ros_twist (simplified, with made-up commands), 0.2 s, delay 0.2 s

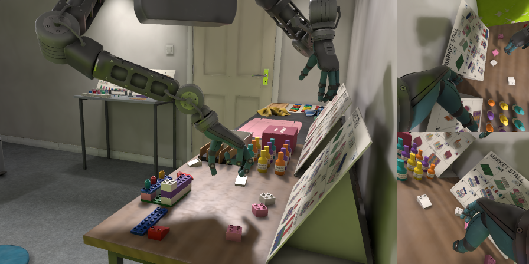R 371 -1 94, 0 0 -100, 33 95 0, 57, tips 15 10 124, 24 83 125, 6 82 125, -10 40 66. L 302 305 308, -46 0 -89, -89 0 46, 96, tips 15 12 123, 21 -106 124, 4 -106 125, -13 -107 122. Base. Camera 1121 -364 390, -91 34 -22, 34 94 2

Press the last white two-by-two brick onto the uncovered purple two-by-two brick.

right_twist: {linear: {x: 0.050, y: 0.195, z: -0.064}, angular: {x: 0.01, y: -0.04, z: 0.58}}
right_gripper: {position: 0.058}
right_thumb: {thumb_x: 0.000, thumb_y: 0.000, thumb_z: 0.000}
right_index: {index_x: -0.005, index_y: -0.001, index_z: 0.000}
right_middle: {middle_x: 0.000, middle_y: 0.000, middle_z: 0.000}
right_ring: {ring_x: 0.000, ring_y: 0.000, ring_z: 0.000}
left_twist: {linear: {x: 0.000, y: 0.000, z: 0.000}, angular: {x: 0.00, y: 0.00, z: 0.00}}
left_gripper: {position: 0.096}
left_thumb: {thumb_x: 0.000, thumb_y: 0.000, thumb_z: 0.000}
left_index: {index_x: 0.000, index_y: 0.000, index_z: 0.000}
left_middle: {middle_x: 0.000, middle_y: 0.000, middle_z: 0.000}
left_ring: {ring_x: 0.000, ring_y: 0.000, ring_z: 0.000}
cmd_vel: {linear: {x: 0.000, y: 0.000}, angular: {z: 0.00}}
